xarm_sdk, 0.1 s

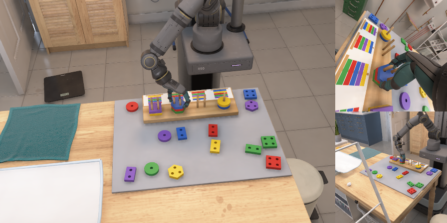R 382 -165 821, 0 0 -100, 49 87 0, 49, tips 12 7 104, 18 68 106, 3 68 105. Base. Camera 1427 -249 1813, -71 3 -70, 9 99 -5
arm.set_servo_cartesian([381.9, -165.0, 821.0, -179.9, 0.3, 150.4])
arm.set_gripper_position(516)
arm.move_thumb(12.2, 6.8, 104.2)
arm.move_index(17.6, 68.3, 105.6)
arm.move_middle(3.0, 68.4, 105.2)
base.move(0.0, 0.0, 0.0)

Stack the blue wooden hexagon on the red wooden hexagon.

arm.set_servo_cartesian([381.6, -164.8, 832.8, -180.0, -0.2, 150.4])
arm.set_gripper_position(567)
arm.move_thumb(12.2, 3.8, 104.2)
arm.move_index(17.7, 71.3, 105.6)
arm.move_middle(3.0, 70.7, 105.3)
